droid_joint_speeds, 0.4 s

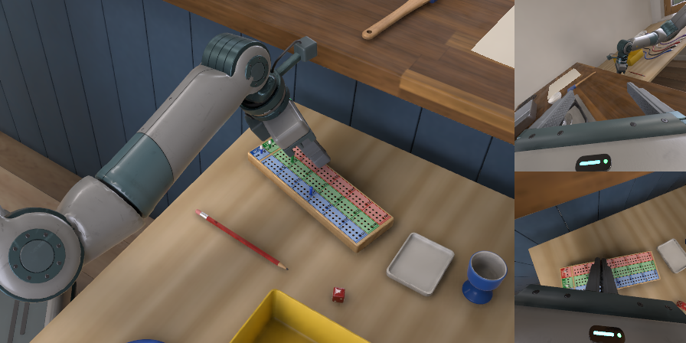R joints 50 19 -48 86 -147 80 29, 780 -97 44, 51 16 -85, 28 -96 -2, 3. L joints 50 64 -40 102 -55 47 -71, 660 269 319, 42 -86 -29, -88 -32 -34, 128. Torso joints 614. Camera 605 -835 797, 7 69 -72, 100 -9 1

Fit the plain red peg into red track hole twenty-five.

[0.06, 0.14, -0.04, -0.07, 0.47, -0.24, -0.71, 1.00, 0.00, 0.00, 0.00, 0.00, 0.00, 0.00, 0.00, 0.00, 0.000]
